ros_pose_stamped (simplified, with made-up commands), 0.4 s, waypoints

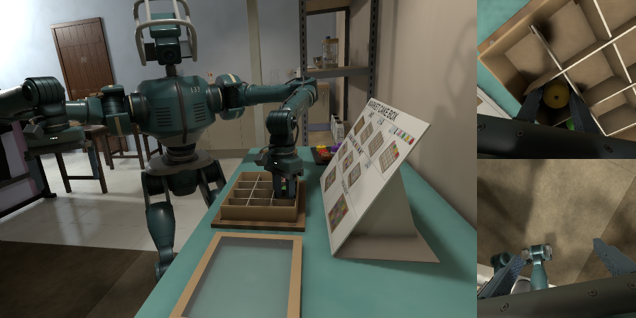R 397 -338 163, 0 0 -100, -1 -100 0, 110. L 523 179 34, 0 -1 -100, -99 -15 0, 42. Base. Camera 1153 -169 373, -90 32 -29, 36 93 -9
right_pose: {position: {x: 0.3974, y: -0.3381, z: 0.1632}, orientation: {x: -1.000, y: 0.004, z: -0.001, w: 0.000}}
right_gripper: {position: 0.1100}
left_pose: {position: {x: 0.5230, y: 0.1786, z: 0.0338}, orientation: {x: 0.759, y: -0.651, z: 0.004, w: 0.001}}
left_gripper: {position: 0.0418}
base: {forward: 0.0000, left: 0.0000, turn_left: 0.000}

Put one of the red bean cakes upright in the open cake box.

right_pose: {position: {x: 0.3972, y: -0.3382, z: 0.1634}, orientation: {x: -1.000, y: 0.004, z: -0.001, w: 0.000}}
left_pose: {position: {x: 0.5238, y: 0.1785, z: 0.0647}, orientation: {x: 0.759, y: -0.651, z: 0.004, w: 0.001}}
left_gripper: {position: 0.0419}
base: {forward: 0.0001, left: -0.0002, turn_left: 0.000}
